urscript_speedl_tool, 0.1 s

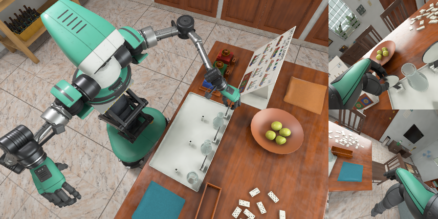R -378 657 98, -1 100 0, 53 1 -85, 96, tips 15 -12 123, 21 106 124, 4 106 125, -13 107 122, -28 104 102. L 254 955 512, 10 99 -5, -87 11 48, 14, tips 16 -31 124, 23 -60 126, 6 -60 125, -10 -40 66, -21 -39 59. Base. Camera 1092, -9 88 47, 99 10 0

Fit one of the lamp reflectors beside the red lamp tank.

speedl(in_tool([0.000, 0.000, 0.000, 0.00, 0.00, 0.00]), a=5) # right
rq_move(0) # right
set_thumb([0.000, 0.000, 0.000]) # right
set_index([0.000, 0.000, 0.000]) # right
set_middle([0.000, 0.000, 0.000]) # right
set_ring([0.000, 0.000, 0.000]) # right
set_little([0.000, 0.000, 0.000]) # right
speedl(in_tool([0.000, 0.000, 0.000, 0.00, 0.00, 0.00]), a=5) # left
rq_move(240) # left
set_thumb([-0.010, -0.008, 0.000]) # left
set_index([0.000, 0.024, 0.001]) # left
set_middle([0.000, 0.014, 0.000]) # left
set_ring([0.000, 0.000, 0.000]) # left
set_little([0.000, 0.000, 0.000]) # left
set_base([0.000, 0.000, 0.00])
